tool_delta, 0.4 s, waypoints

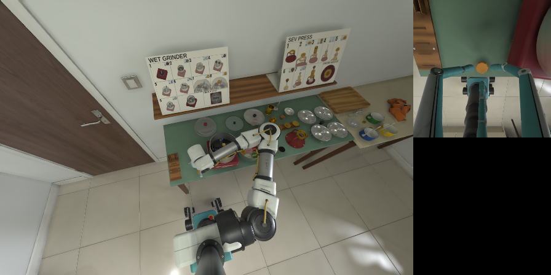R -51 944 277, 1 100 1, 96 0 -27, 47, tips 0 -30 199, 26 15 199, -26 15 199. Base. Camera 1015, 0 87 49, 100 0 0

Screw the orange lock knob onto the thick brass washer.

R500500546500500500501t500499501i500500500m500500500 B500500500
